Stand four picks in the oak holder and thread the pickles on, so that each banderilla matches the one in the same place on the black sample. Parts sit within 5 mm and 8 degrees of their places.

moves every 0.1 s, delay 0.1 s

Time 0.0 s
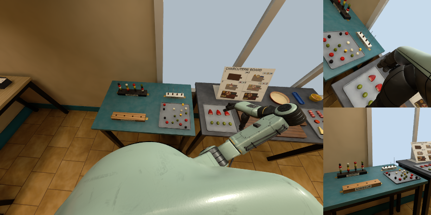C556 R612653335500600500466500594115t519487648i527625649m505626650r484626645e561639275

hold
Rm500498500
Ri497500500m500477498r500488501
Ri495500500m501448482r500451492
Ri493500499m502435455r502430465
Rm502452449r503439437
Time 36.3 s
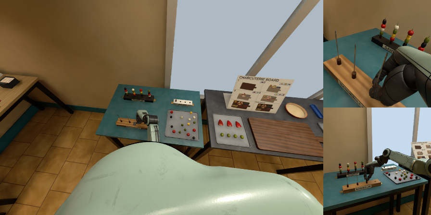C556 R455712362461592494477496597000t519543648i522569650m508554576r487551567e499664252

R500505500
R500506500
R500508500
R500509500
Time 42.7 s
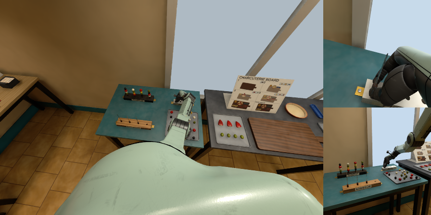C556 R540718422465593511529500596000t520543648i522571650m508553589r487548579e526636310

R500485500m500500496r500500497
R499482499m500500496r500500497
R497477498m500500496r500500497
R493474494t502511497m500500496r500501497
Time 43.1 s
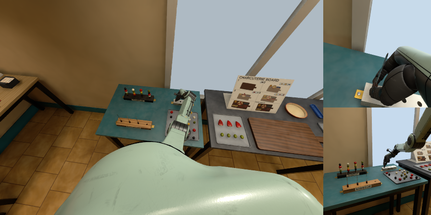C556 R540712422465593511529500596000t519544648i522570650m508552583r487548574e525639308

R485475487499497500500
R477478479499494500500m500500496r500501497
R471482474500492501500
R467487469500490501500m500501497r500501497
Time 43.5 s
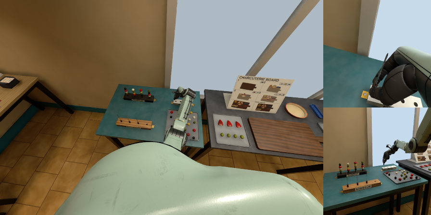C556 R533701416465593509525500597000t519544648i522570650m508552579r487550571e520646300

R463493467499489501500
R462499466499488501500
R462503466499488501500m500501499r500501499
R462505466499488501500
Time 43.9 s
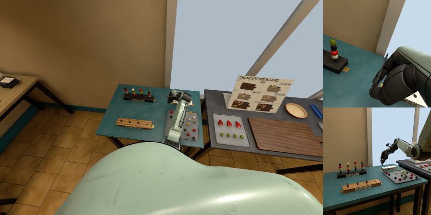C556 R518697401464593504510500600000t519544648i522570650m508553576r487550568e513654287

R462506466500488501500
R462507466500488501500
R462507466499488501500
R462508467499488501500
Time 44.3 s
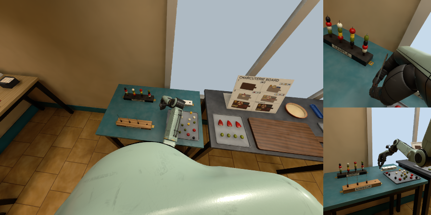C556 R501700386464593498493499600000t519544648i522570650m508554576r487551567e507660275

R463510467499489501500
R464511467499490501500
R469512471500493501500
R476513477500496501500
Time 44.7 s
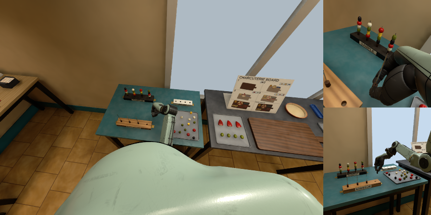C556 R485703371465593491476500597000t519544648i522570650m508554576r487551567e503663263

R483511484
R490508491
R495505495t503511497i501490497
hold
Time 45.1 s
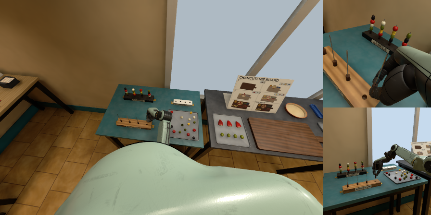C556 R477708363464593490473500596000t519544648i522570650m508554576r487551567e501664256

hold
R500501500499500500500
R497504497496500499500
R494506494493500498500
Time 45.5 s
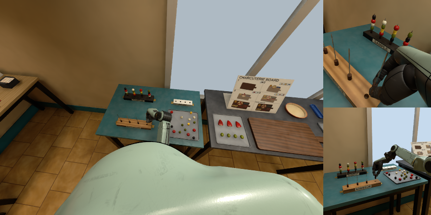C556 R476709363464593489473501596000t520544648i521571650m508554576r487551567e501664256

R495507494493500498500
R497506496495500499500
R498503498
R499501499499500500500
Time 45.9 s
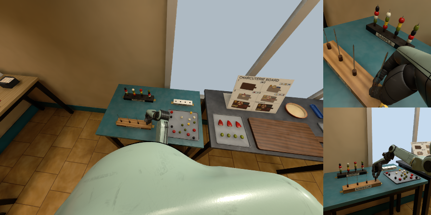C556 R474712360466592481473510596000t520544648i521571650m508554576r487551567e500664257

hold
R500500500
R500500500501500500500
R501501499508500502500
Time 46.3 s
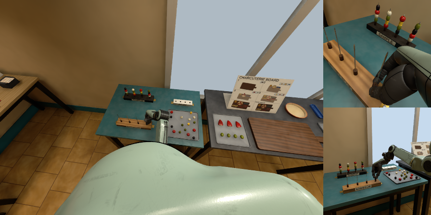C556 R474712360466592480473511596000t520544648i521571650m508554576r487551567e500664258

R501502498514500503500
R501504497510500502500
R500507498
R500510501
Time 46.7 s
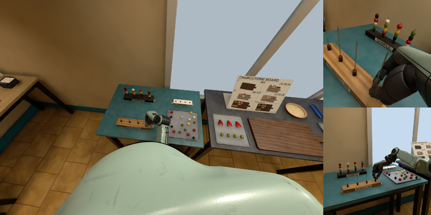C556 R474713360464593493473497596000t520544648i521571650m508554576r487551567e500665251

R500511501
R500508500
R500505499
R500501500501500500500
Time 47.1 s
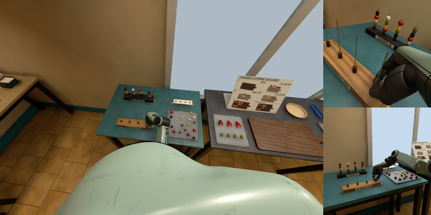C556 R474717359464593492473497596000t520544648i521571650m508554576r487551567e500665250

R500500500
hold
hold
R500500500t501508497i501492497
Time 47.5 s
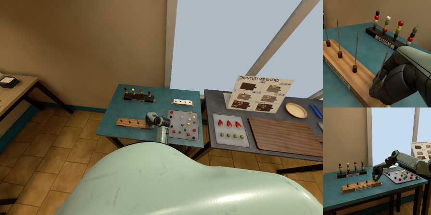C556 R474718360464593493473496596000t520544648i521571650m508554576r487551567e500665250

R500501500t500503499i500497499
Rt500499500i500501500
hold
Rt500499500i500501500
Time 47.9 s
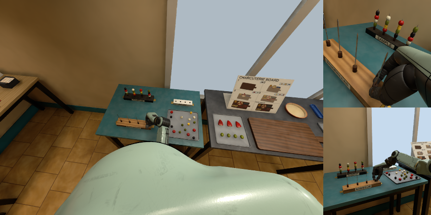C556 R474718360464593493473496596001t520543648i521572650m508554576r487551567e500665250

R501499500i500501500
R504496501t500497500i499503500
R509492502t500492500i499507500m500498503r500499503
R519486503t500489500i499509500m500499505r500498507
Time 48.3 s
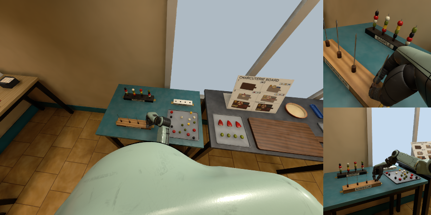C556 R475717360464593493473496596004t520541648i521574650m508554576r487551568e500665250

R528482502500500499500i499506500m500499510r500497508
R537483498500499497500r500498508
R544486494500499495500m500500504r500499505
R548490490500499494500m500500503r500500504
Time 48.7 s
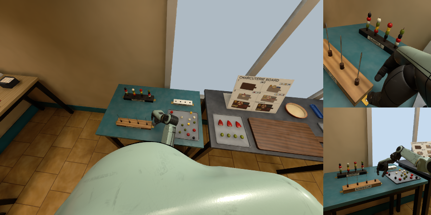C556 R489710360466594494472496596017t520531648i520582650m508552585r487548577e501664252

R548495487500498494500
R547501485500498494500m499500503
R547505485500499493500m499500503
R547507484500499493500
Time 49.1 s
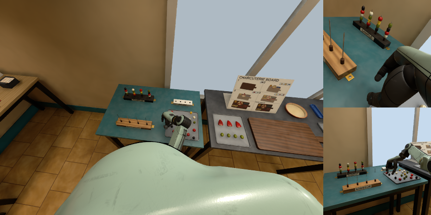C556 R511708354474597495470497596017t520531648i520582650m508552588r487548580e503664252

R546509484500499493500
R545511484500499493500
R543512485500499494500
R536513488500499496500
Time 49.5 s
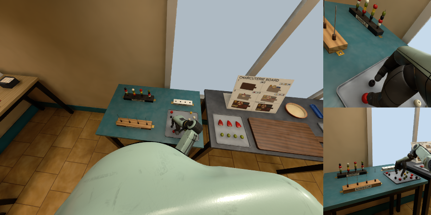C556 R532712347483599496469499595017t520531648i520582650m508552589r487548580e505664253

R527514491500499497500
R517512494
R508509497
R503505499
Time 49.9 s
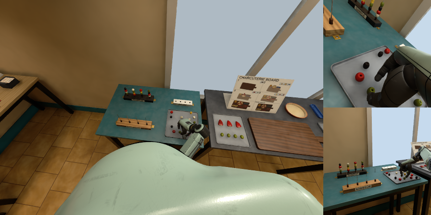C556 R542718343486599496468499595017t520531648i520582650m508552589r487548580e507664254

R500502500
hold
hold
R499507500
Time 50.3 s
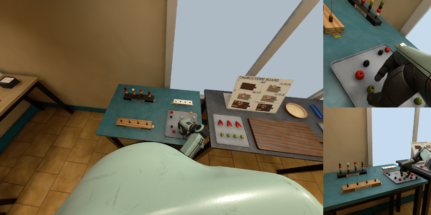C556 R543719343487599496468500595017t520531648i520582650m508552589r487548580e508664254

R499514501500501500500
R499514501
R500510500
R500505500
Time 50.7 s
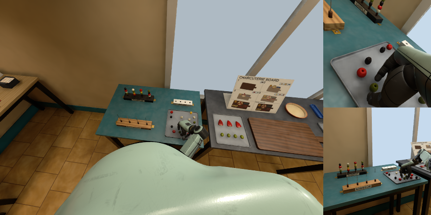C556 R542724344487599496469500595017t520531648i520582650m508552589r487548580e508664254

hold
hold
R500501500t499501500i500498500
Rt500504500i501495500
Rt500508500i501491500
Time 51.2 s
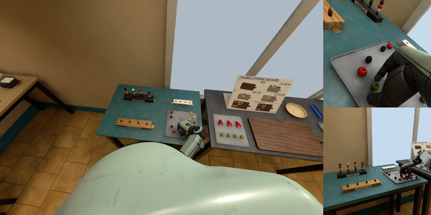C556 R542725344487599496469500595017t520531648i520582650m508552589r487548580e508664254

R500500500t500510500i501489500
Rt499500500i500498500
R500499500t500503499i500495498m500500499r500500499
R500494500t501508497i502491496m500500496r500500496
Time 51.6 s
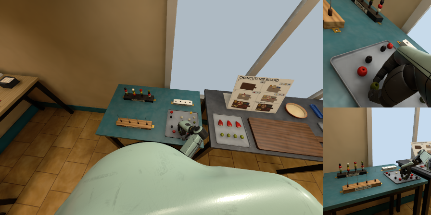C556 R542725344487599496469500595007t519537649i521574651m508552589r487548580e508664254

R498487500t502513497i502489497
R493475500m500500496r500500496
R486466501m500500496r500500497
R474464503t501511497i501489497r500500497
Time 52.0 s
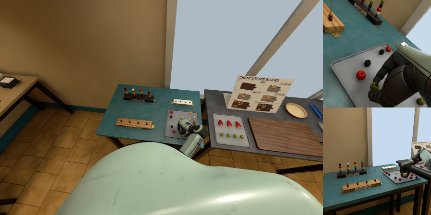C556 R541718344487599496469500595006t520538648i522573650m508552586r487548576e507664253

R462467504m500500496r500500497
R455470505m500500496r500501497
R453474505
R452477506m500500497r500501497
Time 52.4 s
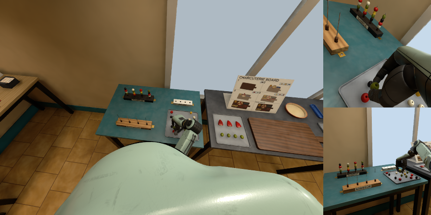C556 R526703346488599496469500595006t520538648i521573650m508553581r487549572e502665249

R451479507m500500497r500501497
R450481508
R450482509m500501498r500501498
R450484509
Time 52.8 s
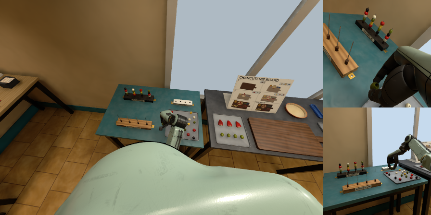C556 R504694349488599496469500595006t520538648i521573650m508553577r487550568e500665246

R449485510
R449487511
R449488511
R448490511
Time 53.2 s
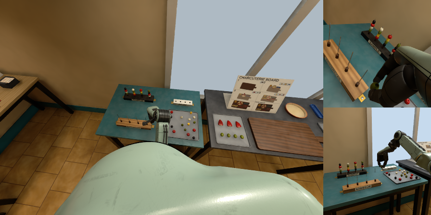C556 R481687353488599496469500595006t520538648i521573650m508554576r487551567e500665249

R448491512
R449493512500499501500
R449495512
R448495513
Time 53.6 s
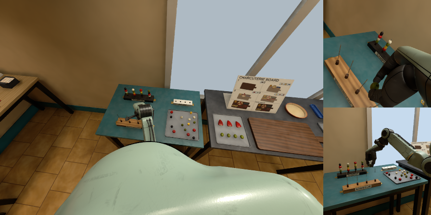C556 R458683358487599495469501595006t520538648i521573650m508554576r487551567e497664258

R448496514
R449498515
R452501514
R458505512
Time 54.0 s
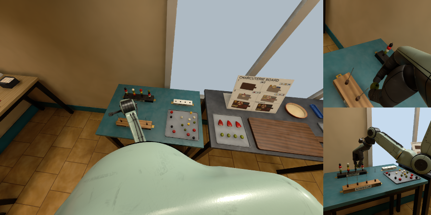C556 R435682364487599495468501595006t520538648i521573650m508554576r487551567e489661269

R467508509
R479508505
R489506503
R496503501
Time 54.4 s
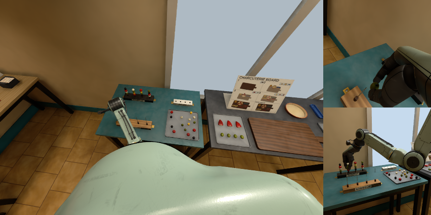C556 R420684368487599495468501595006t520538648i521573650m508554576r487551567e482659274

R499501501
hold
hold
R499502498
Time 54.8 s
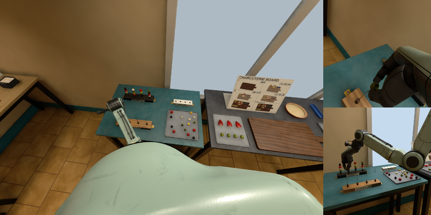C556 R418685368487599495468500595006t520538648i521573650m508554576r487551567e482659275

R497504497
R497504498
R498504499
R499506499
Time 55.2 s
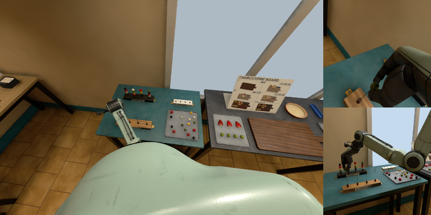C556 R417687368487599496468500595006t520538648i521573650m508554576r487551567e482659274

R499509499
R500515500
R500522500
R500532500
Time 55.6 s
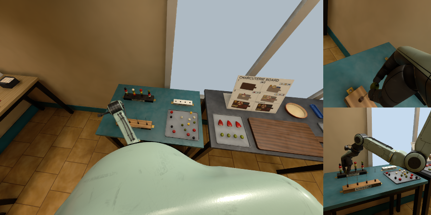C556 R417692367487599495468500595006t520538648i521573650m508554576r487551567e482659273

R500538500
R500536500
R500530500
R501521499
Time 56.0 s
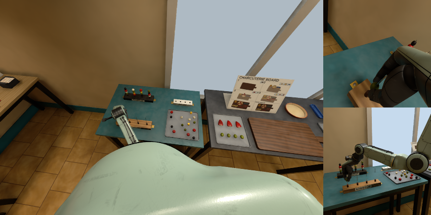C556 R417708367487599495468501595006t520538648i521573650m508554576r487551567e484660270

R501512499
R500505500
hold
R500500500
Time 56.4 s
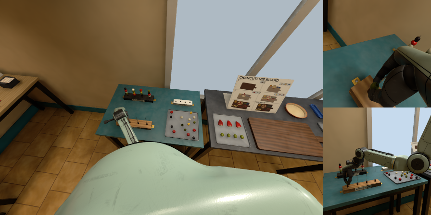C556 R417713367487599495468500595006t520538648i521573650m508554576r487551567e484660270

hold
Rt501508498i501492498r500501500
R500500500t500503499i500497499
R500501500t500499500i500501500r500499500
Rr500499500
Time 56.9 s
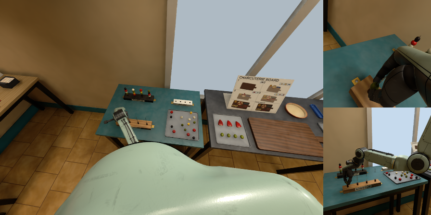C556 R417713367487599495468500595007t520538648i521574650m508554576r487551567e484660270

Rt500499500i500501500
Rt500499500
R500499500t500497500i499503500
R500494500t500493500i499507500m500499503r500499504
R500487500i499507500m500497505r500499506
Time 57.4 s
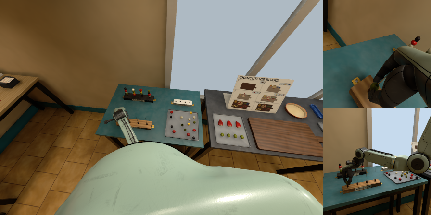C556 R417713367487599495468500595010t519536648i521575650m508554576r487550567e484660270

R500475500t500496500m500499509r500498509
R503464499m500501506r500499507
R513460499m500500504r500500506
R525462498m500500503r500500503
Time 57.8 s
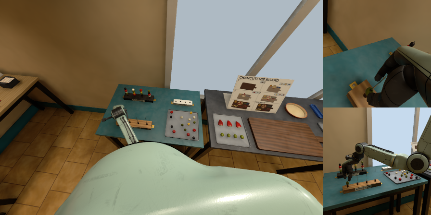C556 R418702367487599496469500595019t519530648i520583650m508552584r487548576e484660270

R537469497m500500503r500500502
R546477496m500500503
R550483497m500500503
R552488497m500501502
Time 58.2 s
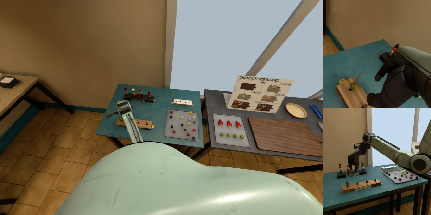C556 R433688366486599496468499595019t519530648i520583650m508552587r487548579e489662268

R552494499
R553498500
R553500501
R553503501
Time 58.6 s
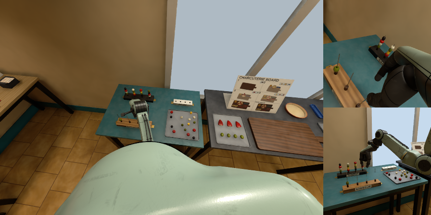C556 R456685365486599496468499595019t519530648i520583650m508553589r487548579e495663263

R553505502
R552507503
R552509505
R551510506
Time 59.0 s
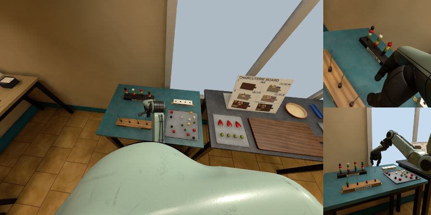C556 R479687366486599496468500595019t519530648i520583650m508553589r487548579e500663262

R551510506
R551511507
R549513508
R549515509
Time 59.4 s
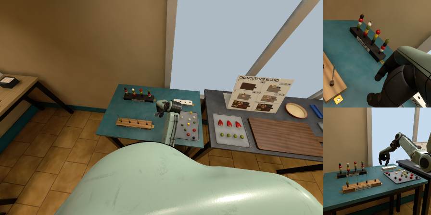C556 R502691369486599496468500595019t519530648i520583650m508553589r487548579e505663265

R549517510
R548518510
R547519510
R546521511
